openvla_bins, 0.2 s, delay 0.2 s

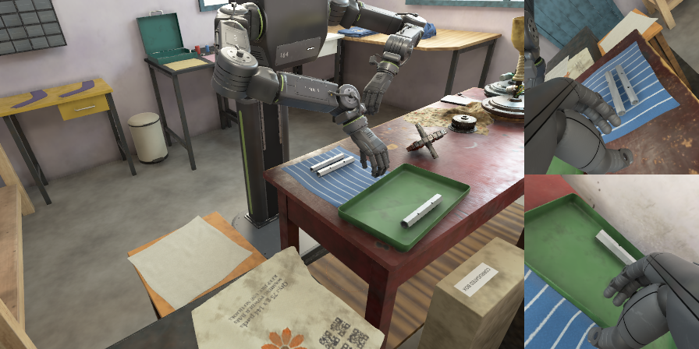R 301 -18 909, 11 83 55, 65 36 -67, 34, tips 13 16 105, 18 63 105, 3 62 105, -11 63 102, -24 65 92. L 354 -213 1089, 7 85 52, 75 -39 54, 26, tips 12 -20 105, 18 -58 105, 3 -59 105, -10 -59 102, -23 -61 92. Base. Camera 1305, -7 -85 -52

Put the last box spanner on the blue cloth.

145 140 106 129 126 127 109 128 128 128 128 128 128 128 128 128 128 128 128 128 128 128 128 128 128 128 128 128 82 128 128 128 128 128 128 128 128 128 128 128 128 128 128 128 128 128 128
